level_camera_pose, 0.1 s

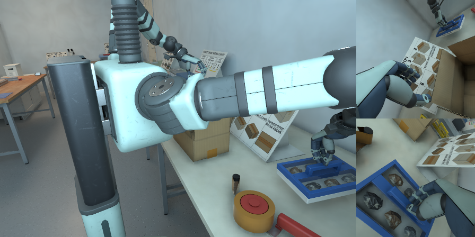R 407 369 524, 4 97 -25, -17 25 95, 5, tips 13 32 103, 18 49 104, 4 51 105, -10 50 101. L 80 201 999, 20 98 -9, -92 22 33, 40, tips 13 -13 105, 18 -65 105, 3 -65 105, -10 -66 102. Base. Camera 1282, -2 38 93, 100 5 0
R602592381504597475483525595005t500500500i500500500m500500500r500500500 L520550500520598491408522533040t500500500i500500500m500500500r500500500 B500500500

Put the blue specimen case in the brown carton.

R601579381504597475483525595000t503526487i499486494m500490496r500498500 Li500499501
